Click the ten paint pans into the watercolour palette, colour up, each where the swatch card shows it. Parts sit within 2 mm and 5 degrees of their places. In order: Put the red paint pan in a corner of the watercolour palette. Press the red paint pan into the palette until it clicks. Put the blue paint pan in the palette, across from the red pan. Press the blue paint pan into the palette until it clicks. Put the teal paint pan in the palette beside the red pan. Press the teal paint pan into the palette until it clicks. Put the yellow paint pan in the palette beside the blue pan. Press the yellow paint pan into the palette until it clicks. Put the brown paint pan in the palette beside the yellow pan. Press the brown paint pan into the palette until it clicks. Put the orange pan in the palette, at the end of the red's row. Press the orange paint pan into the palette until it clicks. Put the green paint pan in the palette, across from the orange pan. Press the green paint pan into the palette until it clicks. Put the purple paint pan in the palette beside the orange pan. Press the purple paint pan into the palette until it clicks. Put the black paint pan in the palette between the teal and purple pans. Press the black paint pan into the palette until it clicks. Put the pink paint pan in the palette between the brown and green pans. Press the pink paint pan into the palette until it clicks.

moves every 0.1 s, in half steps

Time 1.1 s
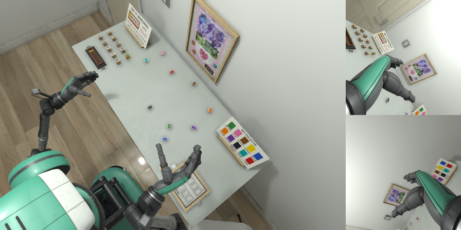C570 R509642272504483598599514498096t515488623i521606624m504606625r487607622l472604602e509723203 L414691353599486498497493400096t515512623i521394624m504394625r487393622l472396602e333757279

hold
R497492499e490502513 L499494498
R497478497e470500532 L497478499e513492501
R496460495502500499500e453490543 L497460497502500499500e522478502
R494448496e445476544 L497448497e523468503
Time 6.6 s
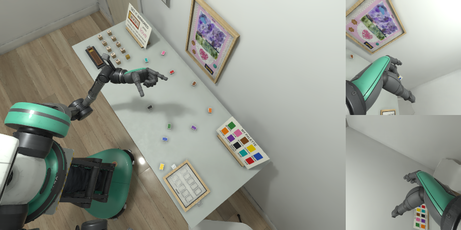C570 R491617213575483564566513426096t515488623i521606624m504606625r487607622l472604602e433707202 L487666337565486425424493435071t515512623i515394624m506457575r490460566l478461560e384736340

hold
hold
hold
L500514504503500501500t500495501i500504501
L501530513506500504500t500490502i500510502
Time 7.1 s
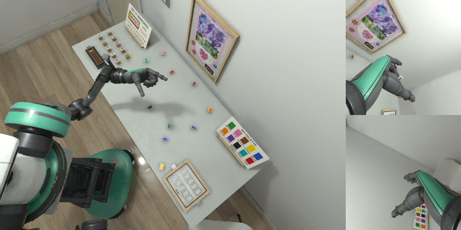C570 R491617213575483564566513426096t515488623i521606624m504606625r487607622l472604602e433707202 L487668338565487425424494435066t515509624i515398625m506457575r490460566l478461560e383737340

L504546526510500509500t500488501i500512501
L506556541514500512500t500488500i500513500
L508566557520500516500t500490500i500511500
L511572569525500518500t500489500i500512500
L513574579525500520500t500488500i500512500
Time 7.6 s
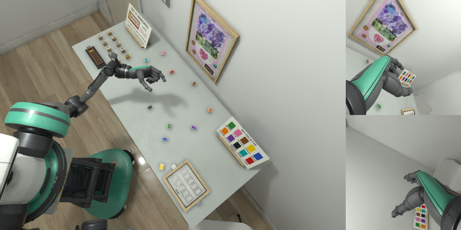C570 R491617213575483564566513426096t515488623i521606624m504606625r487607622l472604602e433707202 L489684351565507424425495435037t515490625i515419626m506457575r490460566l478461560e378734344

L514574581525500520500t500490500i500505500
L513572583525500520500t500497500i500505500
L515570583526500522500t501491499i501512498m500500498r500500499l501500499
L516568584526500522500t500501500i500502500m500499500
L516568584525500520500t500498500i500502500
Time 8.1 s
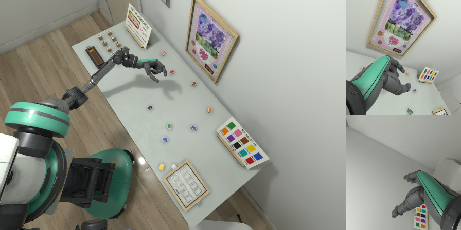C570 R491617213575483564566513426096t515488623i521606624m504606625r487607622l472604602e433707202 L492704372561535428425496434024t516482624i516428625m506456574r490460566l479461559e379728353

L515570583525500520500t499501500i499495501m500500501
L515568583525498520500
L515568583528498521500
L516568584528500521500
L517570582525500520500
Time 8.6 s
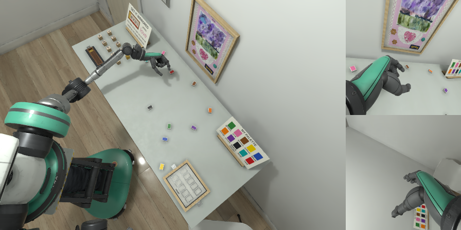C570 R491617213575483564566513426096t515488623i521606624m504606625r487607622l472604602e433707202 L496722394552560439425498434025t515481624i515425626m506457575r490460566l479461559e384719362

L517570582525498520500
L515572578525498520500
L515568572525498518500
L514562559521498515500
L510552546518500512500
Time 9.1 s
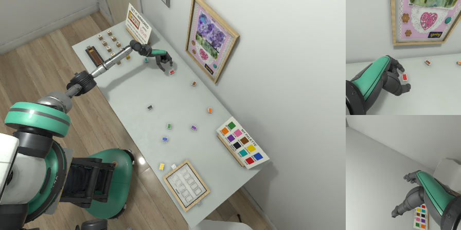C570 R491617213575483564566513426096t515488623i521606624m504606625r487607622l472604602e433707202 L499740412541578452425499434025t515481624i515425626m506457575r490460566l479461559e394711367

L507540527513500510500
L504528514
L502514504505498502500
hold
hold
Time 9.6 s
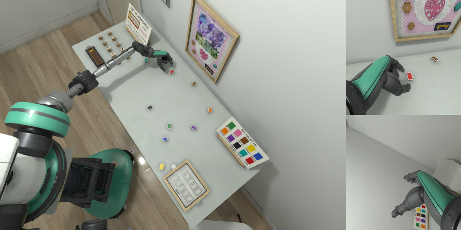C570 R491617213575483564566513426096t515488623i521606624m504606625r487607622l472604602e433707202 L499745415539581457425500434025t515481624i515425626m506457575r490460566l479461559e397710367

L500498500
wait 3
L504486498497504499500
L511478495497508497500
L521492489497514499500
L530516483500516500500
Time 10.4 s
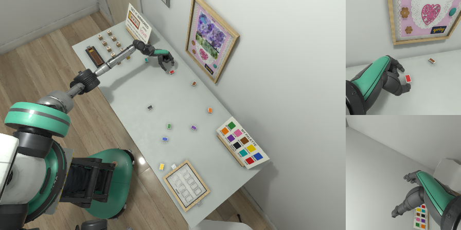C570 R491617213575483564566513426096t515488623i521606624m504606625r487607622l472604602e433707202 L501743414537580453422500438025t515481624i515425626m506457575r490460566l479461559e400708367

L525526487503514501500
L514524492503508501500
L503514497
hold
hold
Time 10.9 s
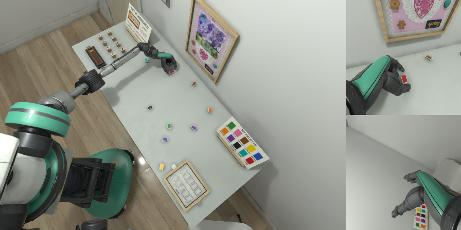C570 R491617213575483564566513426096t515488623i521606624m504606625r487607622l472604602e433707202 L505748412533581452418500443025t515481624i515425626m506457575r490460566l479461559e406707366

hold
hold
L502506504500502500500
L502514506
L504520505
L503526503
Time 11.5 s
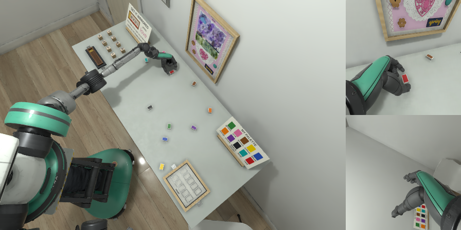C570 R491617213575483564566513426096t515488623i521606624m504606625r487607622l472604602e433707202 L505750413533581452417500444025t515481624i515425626m506457575r490460566l479461559e409706365

L501524502
L498518501
L498510501
L499508498
hold
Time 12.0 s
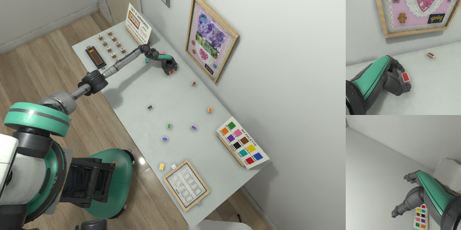C570 R491617213575483564566513426096t515488623i521606624m504606625r487607622l472604602e433707202 L505753414533581452417500444025t516481624i515425626m506457575r490460566l479461559e411705365

Lt498500500
Li500501499
L499504498t499495500i500506500
L499498498i500505500
L500496500i500504500
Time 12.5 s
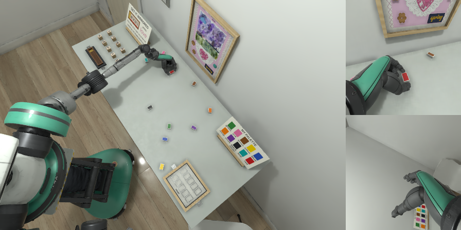C570 R491617213575483564566513426096t515488623i521606624m504606625r487607622l472604602e433707202 L505753413533581452417500444019t516477624i515429625m506457574r490460566l479461559e410706365

L500496500t499496500i500505500
L500496500t499496500i500505500
Lt500496500i500505500
Lt500499500i500502500
Lt501495499i501506499m500500498r500500499l500500499
Lt501493498i501507498m500500497r500500497l500500497
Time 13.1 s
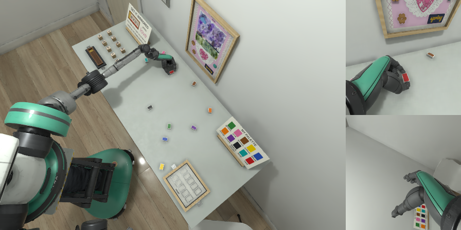C570 R491617213575483564566513426096t515488623i521606624m504606625r487607622l472604602e433707202 L505753413533581452417500444015t515475625i515433626m506457574r490460565l479461559e410706365

L500496500t501491498i501509498m500500497
L501488493m500500497r500500497l501500497
L502476484m500500497r500500497
L504470462t500492499m500500497l500500498
L505468439499500498500m500500497r500500497l500499498e446524505
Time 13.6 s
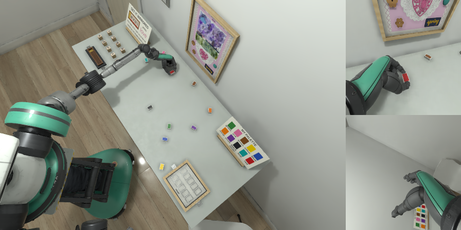C570 R491617213575483564566513426096t515488623i521606624m504606625r487607622l472604602e433707202 L506750411533581452418500443014t515474624i516434626m507456569r491460561l479461555e406708365

L508472414495500498500
L512474398491500495500m500500497r499499498l500499499
L512480387488500492500
L513484384485500489500
L513486384485500489500t501492498m500499499r500499499l500499499
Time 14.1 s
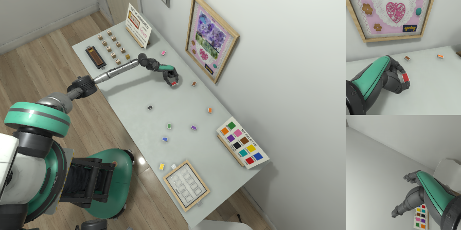C570 R491617213575483564566513426096t515488623i521606624m504606625r487607622l472604602e433707202 L509743384537576447418500443014t515474625i515434626m507456565r490459558l479459553e393717363

L515488384485502491500
L515492384488502492500
L514494382489500494500
L514494382491500495500
L514494382494500496500
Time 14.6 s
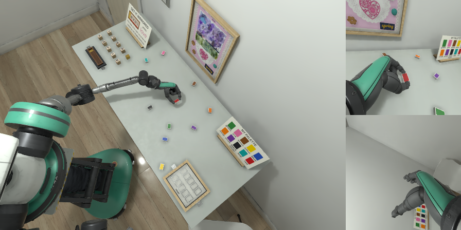C570 R491617213575483564566513426096t515488623i521606624m504606625r487607622l472604602e433707202 L512741355542568440418500443014t515474624i515434626m507455564r490458557l478459552e389725356

L515496384497500497500
L515496384
L514498382
L514498382
L514498382
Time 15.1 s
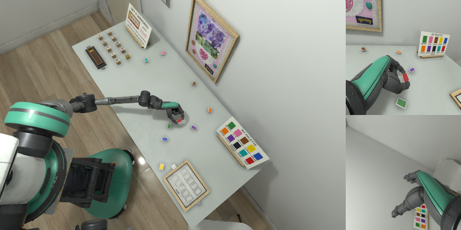C570 R491617213575483564566513426096t515488623i521606624m504606625r487607622l472604602e433707202 L516740325543566439418500443014t515474624i515434626m507455564r490458557l478459552e393732346

L514498382
L514500382
L514502382
L514502382501500502500
L516502381503498503500e540514434
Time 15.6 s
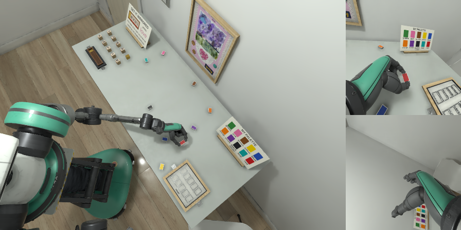C570 R491617213575483564566513426096t515488623i521606624m504606625r487607622l472604602e433707202 L520740295543566439418500443014t515474624i515434626m507455564r490458557l478459552e401738330

L516504381507498506500
L516506381509500507500
L515502379509500507500e556486453
L515504379512500508500e567474472
L515506384513500510500e575466473
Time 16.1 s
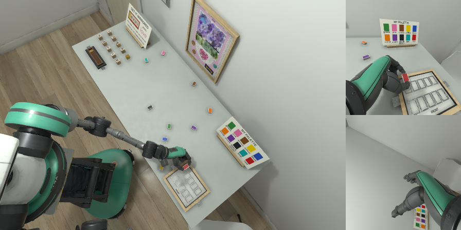C570 R491617213575483564566513426096t515488623i521606624m504606625r487607622l472604602e433707202 L523741265540573445419500442014t515474624i515434626m507455564r490458557l478459552e414737316

L514510382513500510500e578460463
L515510384510500509500e578452463
L514512388509500507500e575446460
L510516405507500506500e557454459
L509518427e534470456
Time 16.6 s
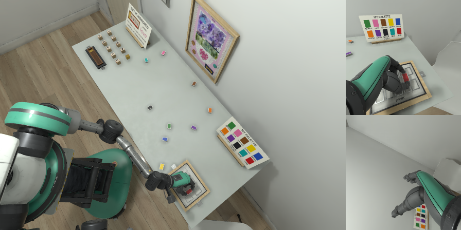C570 R491617213575483564566513426096t515488623i521606624m504606625r487607622l472604602e433707202 L527745237535581452419500441014t515474624i515434626m507455564r490458557l478459552e432725306

L504518453e513486464
L501516471
L499510487
hold
hold
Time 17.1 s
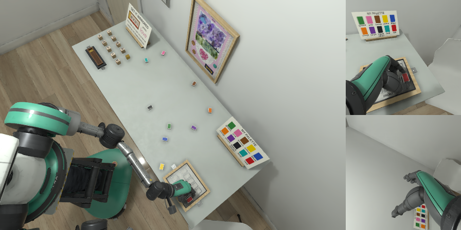C570 R491617213575483564566513426096t515488623i521606624m504606625r487607622l472604602e433707202 L528748230534581452419500441014t515474624i515434626m507455564r490458557l478459552e434724301

L501500502
hold
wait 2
L499502503500498500500
L498504505500496500500
L497508503
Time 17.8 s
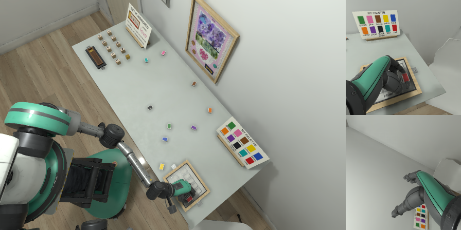C570 R491617213575483564566513426096t515488623i521606624m504606625r487607622l472604602e433707202 L528749230535581453420500440014t515474624i515434626m507455564r490458557l478459552e433724301

L498510501
L500512500
L500510500
hold
hold
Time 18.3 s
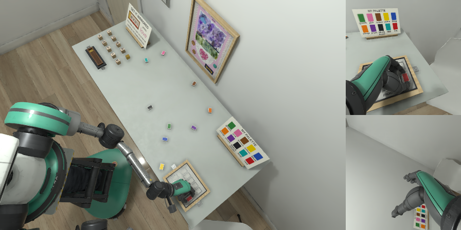C570 R491617213575483564566513426096t515488623i521606624m504606625r487607622l472604602e433707202 L528751230535581453420500440014t515474624i515434626m507455564r490458557l478459552e433724301

hold
L500500500
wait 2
Lt500496499i500504499
Lt499500500i500501500
Lt500501500i500499500
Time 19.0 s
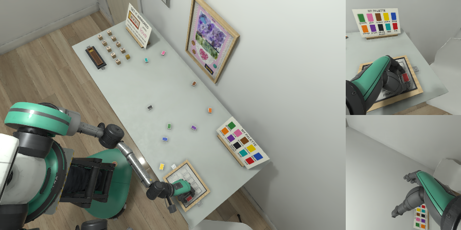C570 R491617213575483564566513426096t515488623i521606624m504606625r487607622l472604602e433707202 L528751230535581453420500440016t515475625i515433626m507455564r490458557l478459552e433724301

Lt500501500i500498500
Lt500502500i500498500
Lt500503500i500497500
Lt500506500i500493500m500501504r500500502l500501502
Lt500504500m500500506r500500504
Li500497500m500501507r500501503l501502503
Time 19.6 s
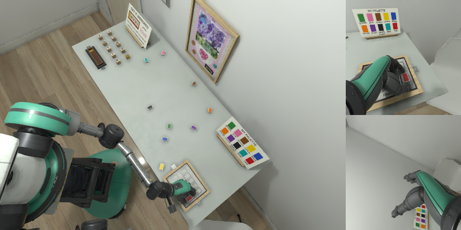C570 R491617213575483564566513426096t515488623i521606624m504606625r487607622l472604602e433707202 L528751230535581453420500440025t515481625i515425626m507456569r490459560l478460554e433724301

Lm500500505r500500502l501501503
L498492501m499500503r500500502
L498482501m499500502r500500502l500500502
L497472499r500500502l500500502
L497470497499500503500m500500501r500500502
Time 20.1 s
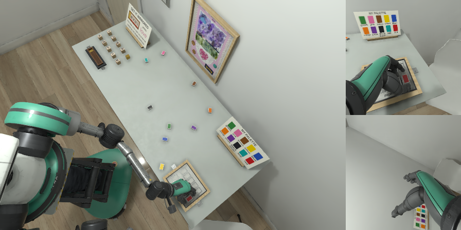C570 R491617213575483564566513426096t515488623i521606624m504606625r487607622l472604602e433707202 L527748230535581453420500440025t515481624i515425626m506457574r490459564l479461558e433724301

L490476491496500506500r500500502l500500502
L480484484492500512500
L477492481489500515500r500501501
L478500483487500516500r500501501
L485510489490500513500
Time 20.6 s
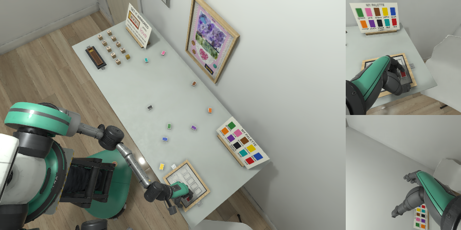C570 R491617213575483564566513426096t515488623i521606624m504606625r487607622l472604602e433707202 L522745227526580446421486440025t515481625i515425626m506457574r490460566l478461559e433724299

L494520496
L500528500
L503532501
L501538502i499499500
L500544500
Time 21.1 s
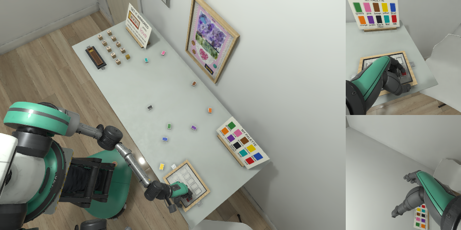C570 R490617213575483564566513426096t515488623i521606624m504606625r487607622l472604602e433707202 L523748227527579445421486441023t515481625i517430625m506456574r490460566l478461559e432725299

L500544500i497495500
Li497493501e499502503
L497542497
L497540497i496490502
Li495489502
L498538496
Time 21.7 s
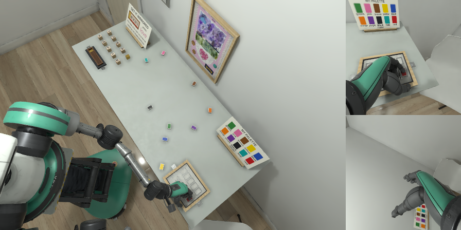C570 R490617213575483564566513426096t515488623i521606624m504606625r487607622l472604602e433707202 L523749227529579445420488441023t515481625i517430624m506456574r490460566l478461559e432725299

L498526496i494488502
L497510499i494487502
L496486510500504506500e514490524
L494466528499508503500i494489501e514490548
L486458560491516495500i496493500e489512578
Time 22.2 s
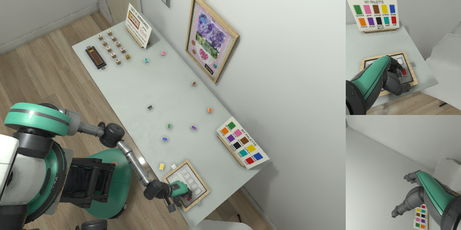C570 R492617212575483564566514426096t515488623i521606624m504606625r487607622l472604602e433707202 L522746228525580445419486443029t515481625i513417627m506456574r490460566l478461559e434724304

L472460585482522488500i501505499e459528604
L464476601480526482500i502509499e439530625
L466482605480526482500i502507499e433514632
L466492605484528487500e437496630
L468494606489530489500i501502500e442474628
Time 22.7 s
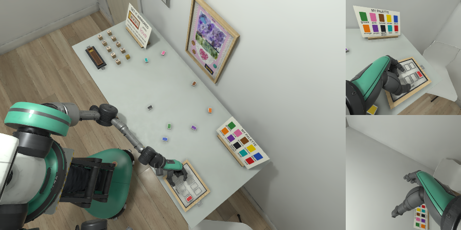C570 R491617213575483564566513426096t515488623i521606624m504606625r487607622l472604602e433707202 L514739252521567429408490463026t515481625i515424625m506457574r490460566l478461559e420728333

L466498607497530493500
L466500607501530493500i500501500
L466502605504532494500
L466504605508532494500
L469506602516530496500
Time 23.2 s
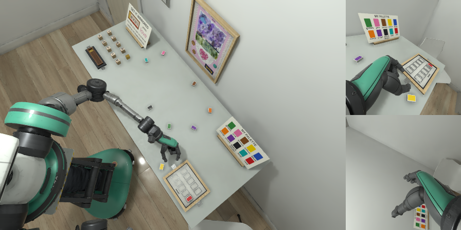C570 R491617213575483564566513426096t515488623i521606624m504606625r487607622l472604602e433707202 L504739278505568427401496489025t515481625i515425626m506457574r490460566l478461559e408713361

L472508594521528498500
L474512582524528496500
L474516573526526496500
L477518564522522495500
L480522556514518496500
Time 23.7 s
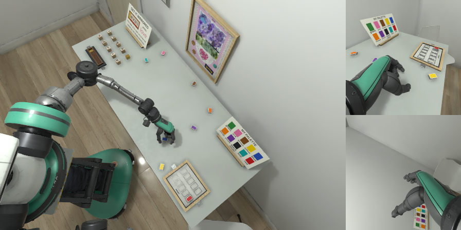C570 R491617213575483564566513426096t515488623i521606624m504606625r487607622l472604602e433707202 L497743300493581441401499511025t515481625i515425626m506457574r490460566l478461559e402697372

L487524538507512497500
L493522520504508498500
hold
L499504503
hold
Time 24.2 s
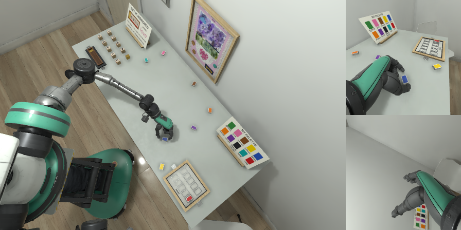C570 R491617213575483564566513426096t515488623i521606624m504606625r487607622l472604602e433707202 L495747305491583445401500517025t515481625i515425626m506457574r490460566l478461559e401695373

hold
hold
L502508499
L504516498
L504524498500498500500
L503526501
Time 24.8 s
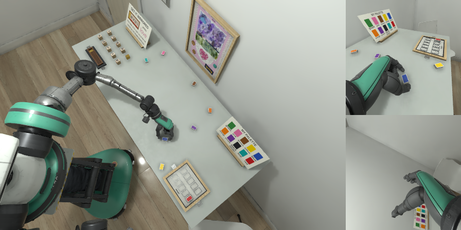C570 R491617213575483564566513426096t515488623i521606624m504606625r487607622l472604602e433707202 L496750305491583445401500516025t515481625i515425626m506457574r490460566l478461559e401697372

L500526500
L500520500
L500512500
hold
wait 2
L499500498t498495500i500505500
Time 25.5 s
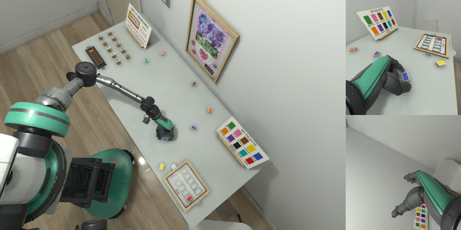C570 R491617213575483564566513426096t515488623i521606624m504606625r487607622l472604602e433707202 L496753305491583445401500516025t517482624i515425625m506457574r490460566l478461559e401700371

L499496498
Li500506500
Lt499495500i500506500
Lt500496500i500506500
Lt500495500i500506500
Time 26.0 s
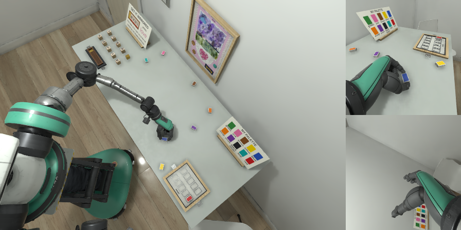C570 R491617213575483564566513426096t515488623i521606624m504606625r487607622l472604602e433707202 L496753305491583445401500516016t515475625i515432626m506457574r490460566l478461559e401699372

Lt500497499i500504499
Lt501493498i501508498m500500497r500499498l501500498
Lr500500497
L501492497t501491498i501508498m500500497r500500497l501500497
L502480495500498500500m500500497r500500497
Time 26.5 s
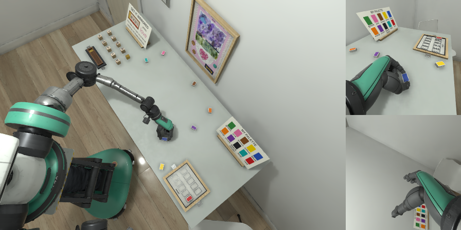C570 R491617213575483564566513426096t515488623i521606624m504606625r487607622l472604602e433707202 L496752305491583445401500516014t515475624i515434626m506456571r490460563l479461557e401699372

L510468483498492501500m500500497r500500497l500500498
L519460468494484500500m500500497r500500497l500500498
L529460451487480501500
L536468442477478501500m500500497r500499498l500499498
L543476430472476501500
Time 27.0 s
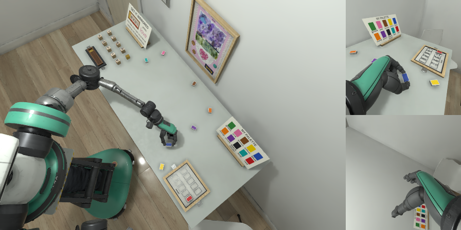C570 R491617213575483564566513426096t515488623i521606624m504606625r487607622l472604602e433707202 L502744296498578437400500503014t515475624i515434626m506456567r490460559l479460554e404703369

L551482420474472500500
L556486410482470499500m500499499r499499499l500499499
L559492402491468499500
L561496401497466499500
L560498399500466500500
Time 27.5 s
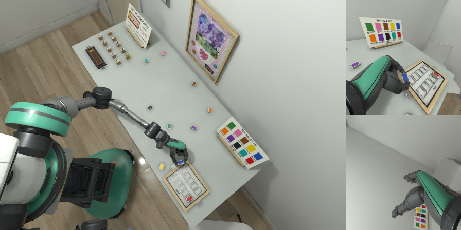C570 R491617213575483564566513426096t515488623i521606624m504606625r487607622l472604602e433707202 L519740271518568429403500475015t515475624i515434626m506455565r490458558l478459553e415720350

L560504399505466502500
L560508399513466505500
L557512403520468507500
L552514411524472512500
L546518423524474512500
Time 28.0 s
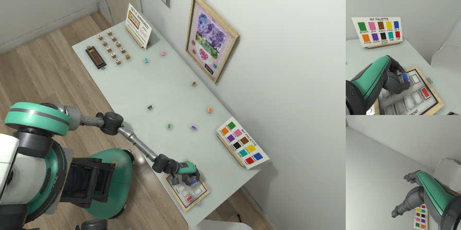C570 R491617213575483564566513426096t515488623i521606624m504606625r487607622l472604602e433707202 L534743247530578445413499451015t515474624i515434626m506455565r490458558l478459553e431725318

L538524435519478509500e546464403
L526528453511482506500
L515528474506488504500
L506520489
L501510497
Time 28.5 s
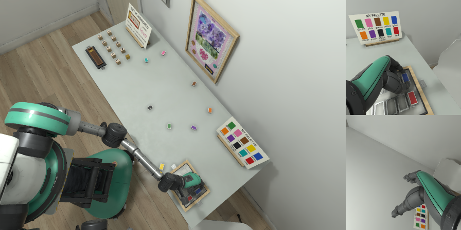C570 R491617213575483564566513426096t515488623i521606624m504606625r487607622l472604602e433707202 L539749239533583455419500441015t515474624i515434626m506455565r490458558l478459553e438720301

hold
hold
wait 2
L502502499
L502504499500498500500
L502506499
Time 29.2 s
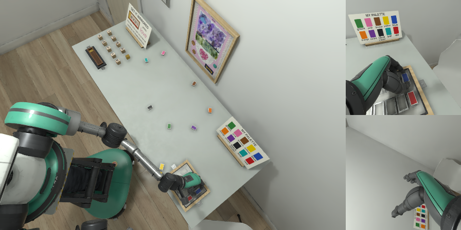C570 R491617213575483564566513426096t515488623i521606624m504606625r487607622l472604602e433707202 L539749239533583455419500441015t515474624i515434626m506455565r490458558l478459553e438720301

L500510500t500492499i501509498r500499499
L499510498
L499508498
L500504500
hold
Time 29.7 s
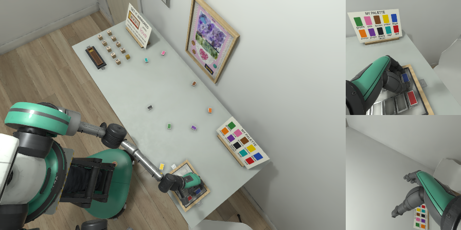C570 R491617213575483564566513426096t515488623i521606624m504606625r487607622l472604602e433707202 L539751239533583455420500441015t515475625i515434626m506455565r490458557l478459552e437720300

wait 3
Lt500496499i501504499
Lt499500500i500500501
Lt500501500i500499500
Lt500502500i500499500
Lt500502500i500498499
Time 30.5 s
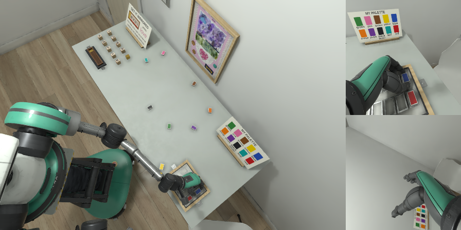C570 R491617213575483564566513426096t515488623i521606624m504606625r487607622l472604602e433707202 L539751239533583455420500441017t515477625i515433626m506455565r490458557l478459552e437720300

Lt500503500i500497500
Lt500506500i500492500m500501503r500502502l500500502
Li500494500m500500506r500502504l500500503
Lt500503500m500501507r500503504l500502505
Lt501500500m500500505r500500505l500501503
